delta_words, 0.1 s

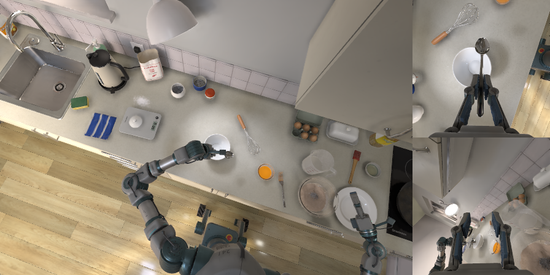R 655 1029 76, -24 -7 97, 53 83 19, 44. L 48 1141 297, 38 91 18, -10 24 -97, 9. Base. Camera 2196, 1 95 31, 100 -1 0

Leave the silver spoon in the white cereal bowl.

R right 0 L left 47 up 2 away 14 tipnear 5 ccw 6 tipleft 2 close 9 B500500500
